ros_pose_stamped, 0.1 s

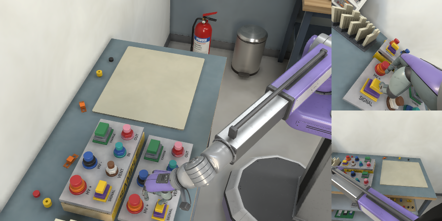R 467 694 90, 10 1 -100, 99 12 10, 12, tips 16 26 121, 16 71 122, 7 35 85, -8 31 78, -18 32 69. Base. Camera 230 1203 1086, 25 -64 -72, -93 -38 1
pose: {position: {x: 0.4672, y: 0.6944, z: 0.0904}, orientation: {x: 0.662, y: 0.748, z: 0.037, w: 0.033}}
gripper: {position: 0.0124}
thumb: {thumb_x: 0.0157, thumb_y: 0.0257, thumb_z: 0.1206}
index: {index_x: 0.0156, index_y: 0.0709, index_z: 0.1224}
middle: {middle_x: 0.0066, middle_y: 0.0355, middle_z: 0.0846}
ring: {ring_x: -0.0085, ring_y: 0.0312, ring_z: 0.0779}
little: {little_x: -0.0178, little_y: 0.0322, little_z: 0.0693}
base: {forward: 0.0000, left: 0.0000, turn_left: 0.000}

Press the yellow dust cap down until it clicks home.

pose: {position: {x: 0.4670, y: 0.6942, z: 0.0788}, orientation: {x: 0.662, y: 0.748, z: 0.036, w: 0.035}}
gripper: {position: 0.0159}
thumb: {thumb_x: 0.0154, thumb_y: 0.0237, thumb_z: 0.1217}
index: {index_x: 0.0146, index_y: 0.0719, index_z: 0.1224}
middle: {middle_x: 0.0065, middle_y: 0.0362, middle_z: 0.0862}
ring: {ring_x: -0.0085, ring_y: 0.0312, ring_z: 0.0770}
little: {little_x: -0.0173, little_y: 0.0323, little_z: 0.0699}
base: {forward: -0.0001, left: 0.0000, turn_left: 0.000}
